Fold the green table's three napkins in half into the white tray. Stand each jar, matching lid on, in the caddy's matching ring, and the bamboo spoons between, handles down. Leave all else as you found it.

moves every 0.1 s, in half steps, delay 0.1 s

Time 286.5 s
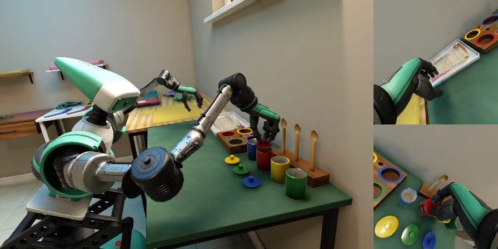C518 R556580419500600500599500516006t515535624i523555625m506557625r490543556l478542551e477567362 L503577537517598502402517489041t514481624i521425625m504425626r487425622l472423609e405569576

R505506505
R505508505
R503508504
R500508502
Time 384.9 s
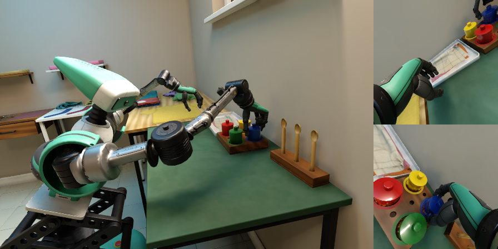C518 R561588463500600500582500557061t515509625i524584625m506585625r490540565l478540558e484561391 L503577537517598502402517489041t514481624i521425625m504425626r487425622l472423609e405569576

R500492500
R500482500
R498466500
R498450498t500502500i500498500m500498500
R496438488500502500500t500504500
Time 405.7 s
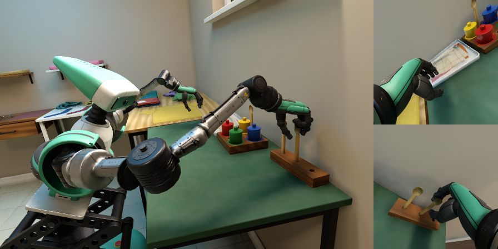C518 R578574411524597504596476515023t515528624i524566625m506566625r490540566l478539559e476562361 L503577537517598502402517489041t514481624i521425625m504425626r487425622l472423609e405568576

hold
R498500500
hold
hold
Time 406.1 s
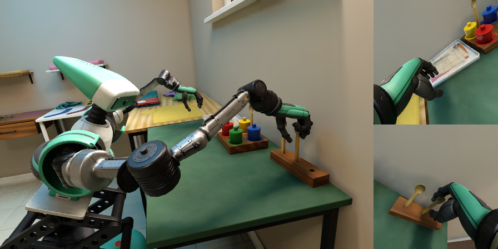C518 R578577411524597504596476515023t515528624i524566625m506566625r490540566l478539559e476563361 L503577537517598502402517489041t514481624i521425625m504425626r487425622l472423609e405568576

Rt500502500i500498500m500498500
R500500502t500503500i500499500
Rt500501500i500499500
Rt500504500i500496500m500495500
R498498500
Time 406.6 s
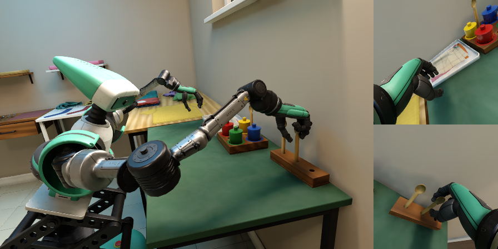C518 R578577412524597504596476515019t515530624i524564625m506564625r490540566l478539559e476563361 L503577537517598502402517489041t514481624i521425625m504425626r487425622l472423609e405568576

Rt500504500i500495500m500495500
Rt500504500i500495500m500495500
Ri500495500m500495500
Rt500504500i500495500m500495500
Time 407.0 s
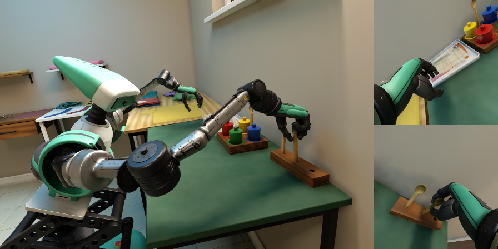C518 R578577412524597504596476515008t515534624i524558625m506558625r490540566l478539559e476563361 L503577537517598502402517489041t514481624i521425625m504425626r487425622l472423609e405568576

Rt500502500i500495500m500495500
Ri500499499m500499499
R500500500t500507497i499497498m500498498r500500499l500500499
Rt501512496i499496498m500496497r500500497l501500497
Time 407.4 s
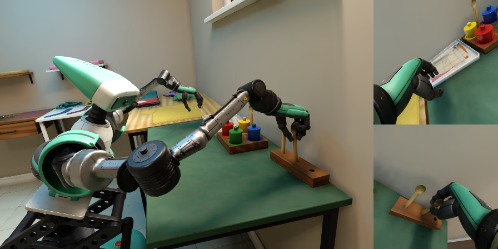C518 R578577412524597504596476515005t515535625i524555625m506555625r490540566l478539559e476563361 L503577537517598502402517489041t514481624i521425625m504425626r487425622l472423609e405568576

Rt501513495i498495498
Rt501511496i498494498m499494497r500500497
Rr500500497l501500498
Rt501510497i499493498l500500498
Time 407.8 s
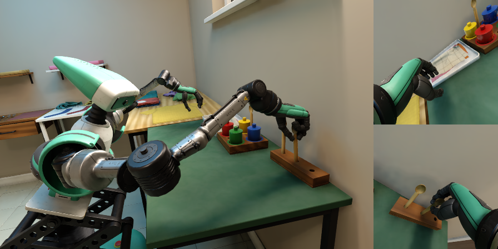C518 R578577412524597504596476515003t516537623i523556625m506555625r490540562l479539556e476563361 L503577537517598502402517489041t514481624i521425625m504425626r487425622l472423609e405568576

Rm500495498r500500497l500500498
Rr500500497l500500498
R498496500
R498492500r500501498l500501498
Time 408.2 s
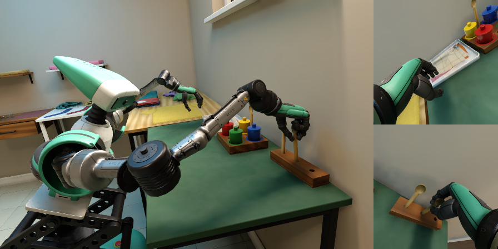C518 R578577412524597504596476515003t515537624i524555625m506554625r490540559l479539554e476563361 L503577537517598502402517489041t514481624i521425625m504425626r487425622l472423609e405568576

R500486500
R500484500
R500482500r499501499l500501499
R500480500
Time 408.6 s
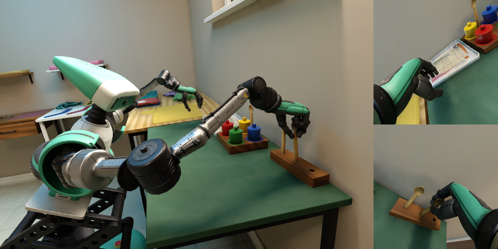C518 R578574412524597504596476515003t515537624i524555625m506554625r491541558l479540552e476562362 L503577537517598502402517489041t514481624i521425625m504425626r487425622l472423609e405568576

R500478500
R498476500r500501499l500501499
R498474498
R500472498
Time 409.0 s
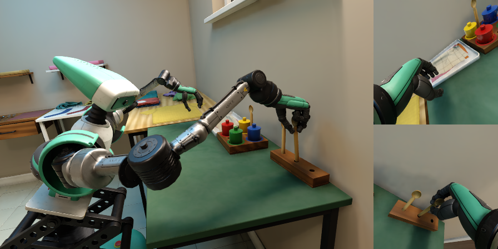C518 R578570412524597504596476515003t515537624i524555625m506554625r490542556l478542551e477560363 L503577537517598502402517489041t514481624i521425625m504425626r487425622l472423609e405568576

R500482500
hold
R498500500
hold
hold
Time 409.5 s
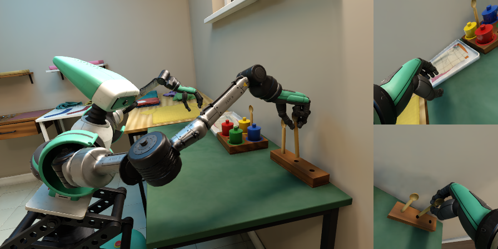C518 R578567412524597504596476515003t515537624i524555625m506554625r490542556l478542551e477559364 L503577537517598502402517489041t514481624i521425625m504425626r487425622l472423609e405568576

R494494499
R488488500
R476478502
R462472506498500502500e487486484
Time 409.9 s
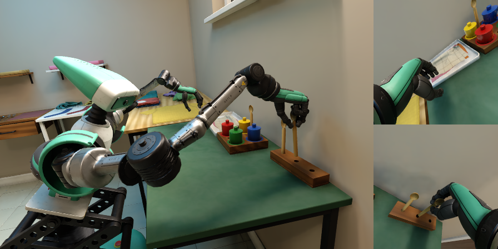C518 R576565412524597504596476515003t515537624i524555625m506554625r490542556l478542551e477559363 L503577537517598502402517489041t514481624i521425625m504425626r487425622l472423609e405568576

R451468511e485480482
R447472522499500504500
R447470534
R450480544
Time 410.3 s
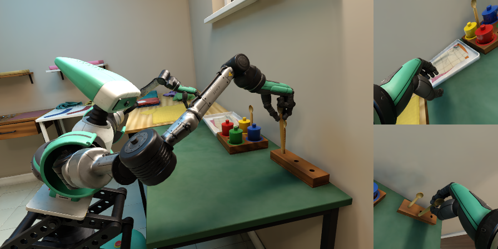C518 R566559415522597504596477515003t515537624i524555625m506554625r490542556l478542551e474555360 L503576537517598502402517489041t514481624i521425625m504425626r487425622l472423609e405569576

R461486552501500504500
R472490557
R479492560498500502500
R479492562498500502500
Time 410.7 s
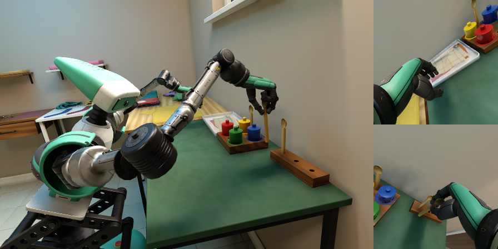C518 R559556427521598504597479515003t515537624i524555625m506554625r490542556l478542551e475553363 L503577537517598502402517489041t514481624i521425625m504425626r487425622l472423609e405569576

R480492566e508480537
R482494569
R482494569500500502500
R484498569
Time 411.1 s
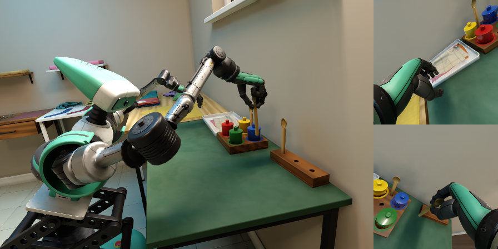C518 R555555441520598503597480515003t515537624i524555625m506554625r490542556l478542551e477550371 L503576537517598502402518489041t514481624i521425625m504425626r487425622l472423609e405569576

R484498569
R484498569
R484498569500500500500
R486498569e502484556
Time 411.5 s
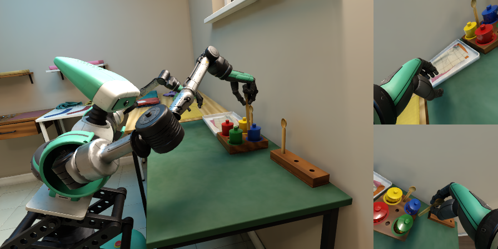C518 R552555456519598503597481515003t515537624i524555625m506554625r490542556l478542551e479548382 L503577537517598502402517489041t514481624i521425625m504425626r487425622l472423609e405569576

R488500567e500484555
R487502563500500500500
R489520550t500510497i498493497m500496499r500501500
R492542538
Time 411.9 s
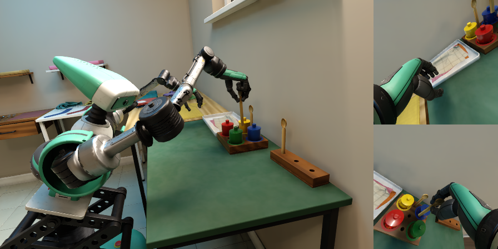C518 R549555470518598503597481515003t515537624i524555625m506554625r490542556l478542551e479545393 L503576537517598502402518489041t514481624i521425625m504425626r487425622l472423609e405568576

R497552521
R499550506
R500536498
R498524498
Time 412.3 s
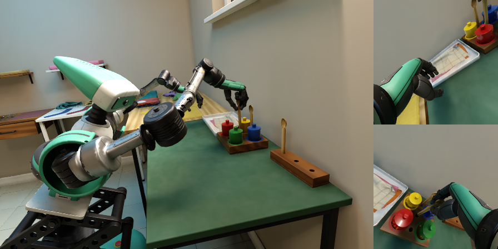C518 R549566473519598503597481515003t515536624i524555625m506554625r490543556l478542551e481549395 L503577537517598502402517489041t514481624i521425625m504425626r487425622l472423609e405568576

R498512500500500502500
hold
hold
hold
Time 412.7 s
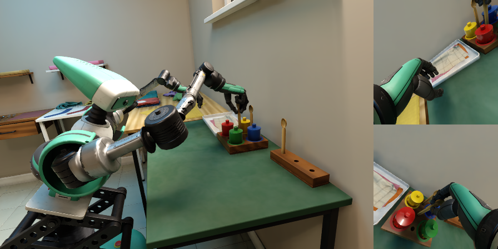C518 R549568473518598503597482515003t515536624i524555625m506554625r490543556l478542551e482551394 L503577537517598502402517489041t514481624i521425625m504425626r487425622l472423609e405568576

R500498498
R499500496
hold
R500500498
R500500500t501511497m500496498
hold
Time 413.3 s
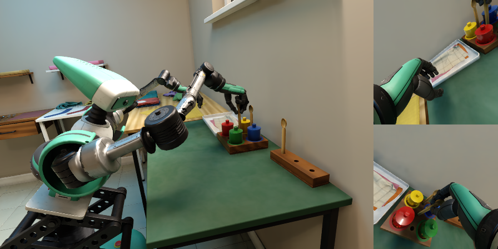C518 R549568473518598503597482515003t515536624i524555625m506554625r490543556l478542551e482551393 L503577537517598502402517489041t514481624i521425625m504425626r487425622l472423609e405568576

hold
hold
hold
R500500500
R500502500
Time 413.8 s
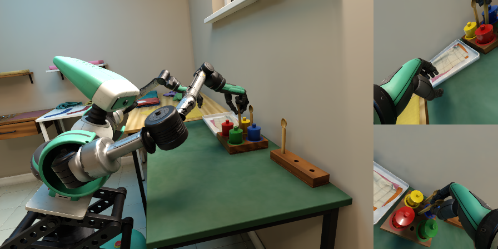C518 R549568473518598503597482515003t515537624i524555625m506554625r490543556l478542551e482551394 L503577537517598502402517489041t514481624i521425625m504425626r487425622l472423609e405568576

R500506500
R498508500e499498496
R500498500
R500498500
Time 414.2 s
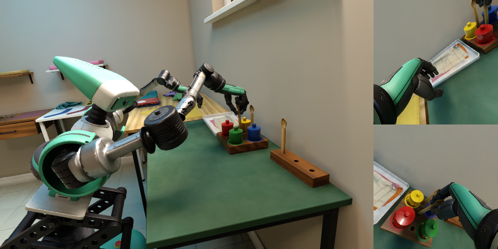C518 R549569473518598503597482515002t515537624i524555625m506554625r490543556l478542551e482551393 L503577537517598502402517489041t514481624i521425625m504425626r487425622l472423609e405568576

hold
Rt502511496i499494498
hold
hold
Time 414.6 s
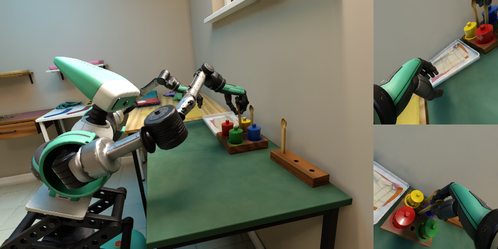C518 R549569473518598503597482515003t515537624i524555625m506554625r490543556l478542551e482551393 L503577537517598502402517489041t514481624i521425625m504425626r487425622l472423609e405569576

hold
R500498500
R500496500
R500496500499500504500
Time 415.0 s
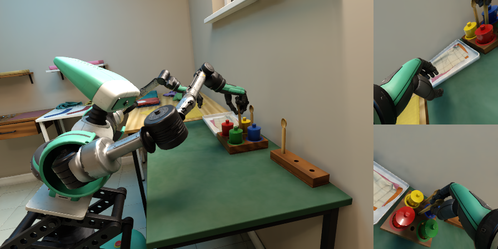C518 R549569473518598503597482515002t516537624i524555625m506554625r490543556l478542551e482551393 L503577537517598502402517489041t514481624i521425625m504425626r487425622l472423609e405569576

R500496500499500506500
hold
R498498500500500502500
hold
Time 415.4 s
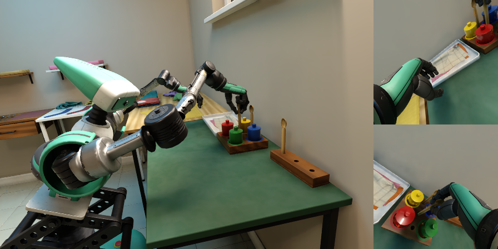C518 R549568473515599503598485515002t516537624i524555625m506554625r490543556l478542551e482550395 L503577537517598502402517489041t514481624i521425625m504425626r487425622l472423609e405569576

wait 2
R500500500
R500502500
R502504500
R500506500
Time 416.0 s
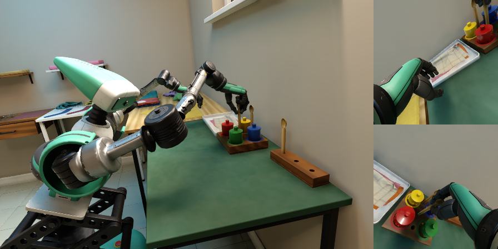C518 R549569473515599503598485515002t516537624i524555625m506554625r490543556l478542551e482551395 L503577537517598502402517489041t514481624i521425625m504425626r487425622l472423609e405569576

R500508498
R500510498
R500510500
R498510500
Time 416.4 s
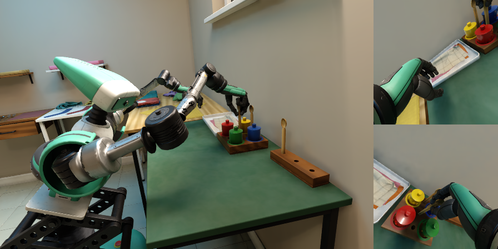C518 R549571473515599503598485515002t516537624i524555625m506554625r490543556l478542551e482551394 L503577537517598502402517489041t514481624i521425625m504425626r487425622l472423609e405569576

R498510500
R500510500
R500510500
R500510498
